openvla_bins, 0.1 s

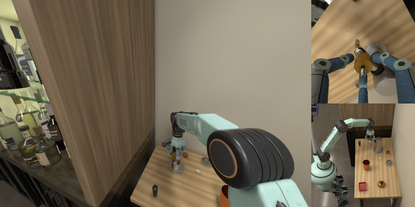R 125 318 639, 1 94 34, 4 -34 94, 42, tips 0 -29 147, 25 15 147, -25 15 147. Camera 727, 0 -94 -34

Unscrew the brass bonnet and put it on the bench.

128 128 128 128 168 142 59 128 132 126 123 125 126 133 126 126
